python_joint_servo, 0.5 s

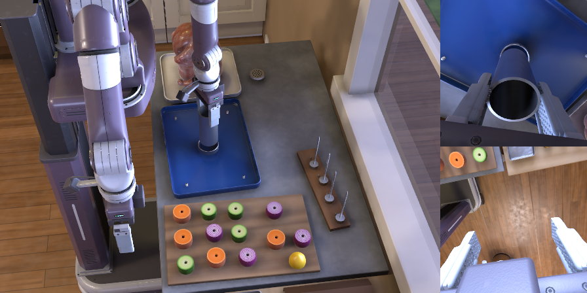R joints 89 15 21 106 0 38 -89, 68 -548 1168, 0 0 -100, 0 -100 0, 94. L joints -46 47 26 104 3 2 66, 285 -48 951, 0 0 -100, -40 92 -1, 56. Torso joints 901. Base. Camera 182 -1234 2195, 8 65 -76, 99 -12 0
right.servo_j([1.549, 0.266, 0.362, 1.853, -0.002, 0.660, -1.547])
right.gripper.move(0.094)
left.servo_j([-0.805, 0.824, 0.459, 1.821, 0.061, 0.030, 1.158])
left.gripper.move(0.056)
torso.move(0.901)
base.move(0.000, 0.000, 0.000)

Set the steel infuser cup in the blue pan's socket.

right.servo_j([1.549, 0.267, 0.362, 1.852, -0.001, 0.660, -1.549])
left.servo_j([-0.822, 0.836, 0.442, 1.831, -0.020, 0.026, 1.256])
left.gripper.move(0.046)
